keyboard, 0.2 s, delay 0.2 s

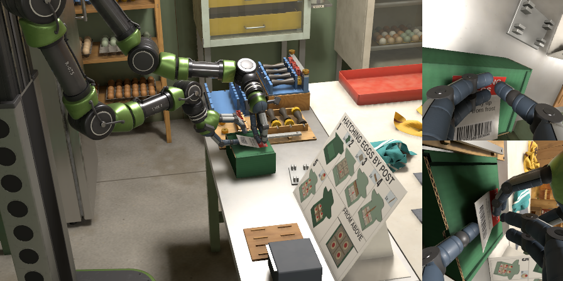R 52 937 1725, 86 49 13, 48 -87 8, 31, tips 0 -25 147, 12 23 146, -12 23 146. L 130 955 1730, 13 91 -40, 27 -42 -86, 2, tips 0 11 146, 12 -8 146, -12 -9 146. Base. Camera 1051, -2 48 87, 100 4 0

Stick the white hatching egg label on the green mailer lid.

R> a15 r7 s13 x2 L> z13 middle 0 -2 0
